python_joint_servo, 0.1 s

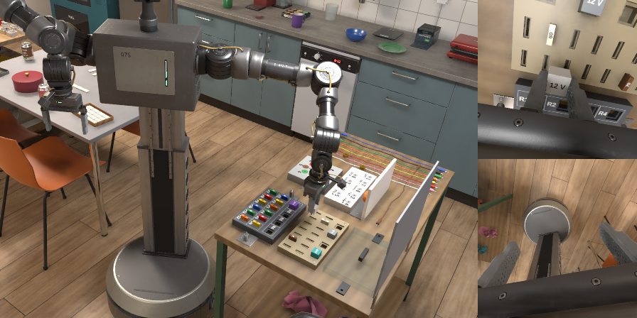R joints 138 26 -125 137 -52 22 -166, 379 -199 355, 0 0 -100, 0 -100 0, 110. L joints 69 89 -103 94 -56 -3 -26, 296 644 68, 0 0 -100, 86 -50 0, 27. Torso joints 896. Base. Camera 1693 430 1169, -83 -4 -55, -9 99 6
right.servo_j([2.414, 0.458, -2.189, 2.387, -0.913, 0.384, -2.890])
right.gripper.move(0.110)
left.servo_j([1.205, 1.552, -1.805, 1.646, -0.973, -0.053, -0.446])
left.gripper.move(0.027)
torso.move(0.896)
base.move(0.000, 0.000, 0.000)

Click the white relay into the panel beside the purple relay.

right.servo_j([2.414, 0.459, -2.189, 2.388, -0.912, 0.383, -2.890])
left.servo_j([1.178, 1.557, -1.798, 1.839, -0.968, -0.157, -0.293])
left.gripper.move(0.000)
